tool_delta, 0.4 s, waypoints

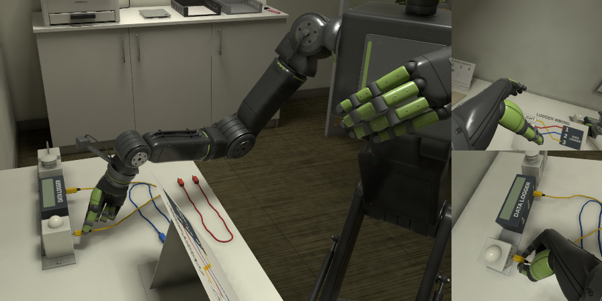R -305 673 936, -34 73 -59, -30 51 81, 7, tips 17 28 124, 16 56 126, 6 45 62, -10 43 56, -22 42 51. L 185 227 588, -65 65 39, 62 16 77, 96, tips 15 12 123, 21 -106 124, 4 -106 125, -13 -107 122, -28 -104 102. Base. Camera 719, 1 45 89, 100 -2 0

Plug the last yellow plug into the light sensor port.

R486497498500499499501t499502500i499507499m500499505r500498503l500499504 L500501499500500500500 B500500500
